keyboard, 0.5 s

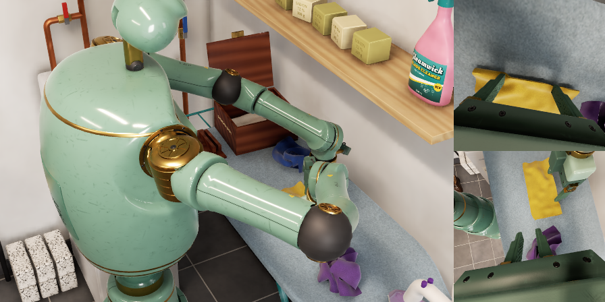R 188 1008 1143, -6 89 44, 89 -16 44, 26. L 236 1115 1336, 1 100 -1, 44 -2 -90, 96. Base. Camera 2016, -1 58 82, 100 1 0

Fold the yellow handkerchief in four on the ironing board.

R> r1 L> x3
